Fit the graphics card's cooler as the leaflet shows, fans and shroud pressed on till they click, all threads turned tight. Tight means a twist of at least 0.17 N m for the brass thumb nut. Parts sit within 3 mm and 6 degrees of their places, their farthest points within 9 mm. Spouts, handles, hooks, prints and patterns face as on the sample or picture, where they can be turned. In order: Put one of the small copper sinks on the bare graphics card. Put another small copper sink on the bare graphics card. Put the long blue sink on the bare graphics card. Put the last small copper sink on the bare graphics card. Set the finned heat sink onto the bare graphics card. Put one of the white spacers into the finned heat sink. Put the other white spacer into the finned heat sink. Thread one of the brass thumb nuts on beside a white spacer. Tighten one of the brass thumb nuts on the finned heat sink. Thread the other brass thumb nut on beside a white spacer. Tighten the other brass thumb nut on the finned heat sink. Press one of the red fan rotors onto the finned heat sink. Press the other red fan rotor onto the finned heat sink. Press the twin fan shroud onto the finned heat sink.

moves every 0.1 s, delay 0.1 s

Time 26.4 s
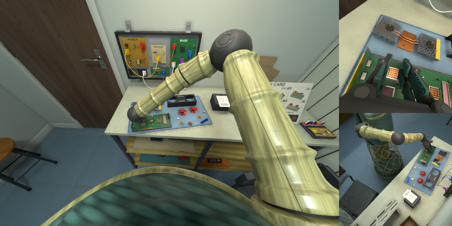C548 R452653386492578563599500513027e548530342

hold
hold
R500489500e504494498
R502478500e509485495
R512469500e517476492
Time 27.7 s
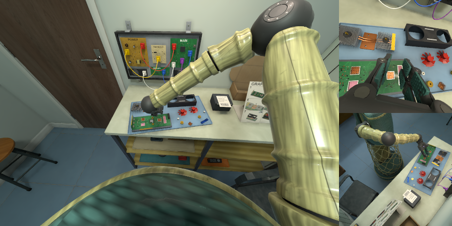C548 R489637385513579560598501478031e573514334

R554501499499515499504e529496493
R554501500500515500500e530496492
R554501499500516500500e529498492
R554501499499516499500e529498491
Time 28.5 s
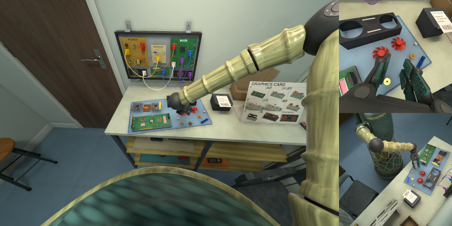C548 R537637384537580547578500437035e600511325

R552501499499516500505e528501488
R549502499500519500500e523503491
R544504498500520500500e519505494
R537508499499513500500e517506494
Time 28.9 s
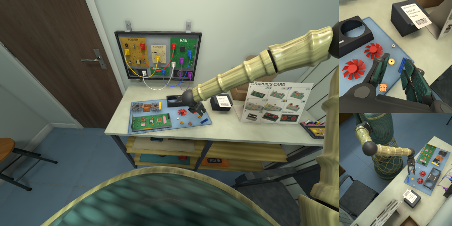C548 R558638383548581535558501419040e611512321

R531511500499505499500e517507494
R522514499
R513515499
R504513501
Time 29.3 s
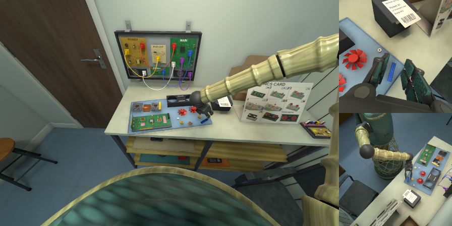C548 R569643383550581532555500416040e616515319

R500510500
R499506500
R500503500
R500501500
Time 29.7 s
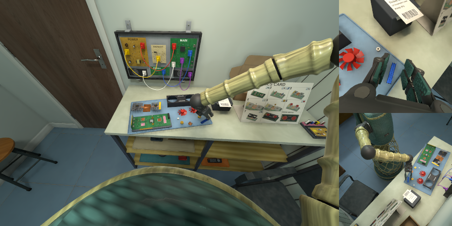C548 R569646383550581532555500416040e615517321

hold
hold
hold
R500508500500501500493e503507503
R500515500500501500488
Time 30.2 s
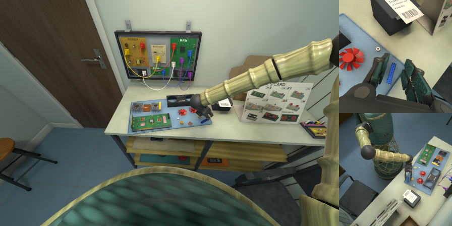C548 R569648383550581532554500416040e616519322

R501518501500501500500
R500516501
R500513500501501500500
R500511500e501510504
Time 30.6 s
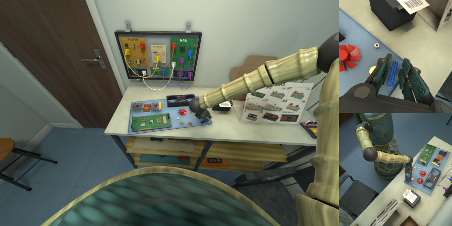C548 R569655384550580532553500415028e614523324

hold
R500502499
hold
R499500500500500500483
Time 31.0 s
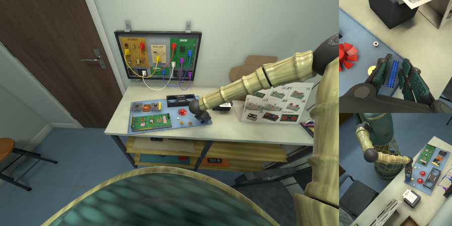C548 R569657383550580532553500415028e615525325

hold
R500500500
hold
hold
R500500500500500500497
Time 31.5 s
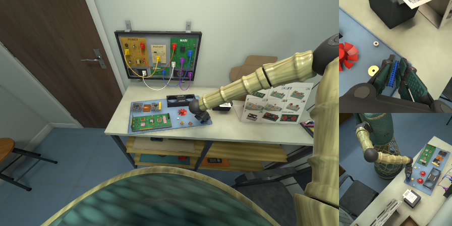C548 R569657384550580532553500415014e615525325

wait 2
R500489500
R498478500
R487469500e496481493
R476467500500498500500e491481496
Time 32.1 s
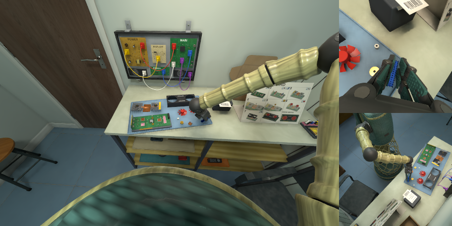C548 R568650383550580532553500415014e614519323

R469475501499490500500e489483498
R466486502500482500500e489488499
R460494501500477500500e487493502
R453496501500475500500e484495505
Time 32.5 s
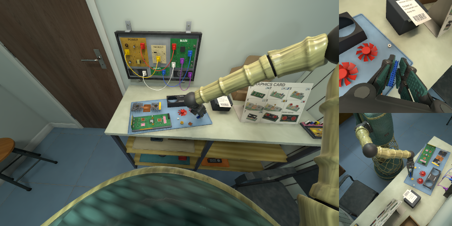C548 R555641384544580540568500427014e609514323

R448498501500475500500e481498508
R445500502500476500500e480501510
R445500501500476501500e479500509
R446500501500476501500e479500508
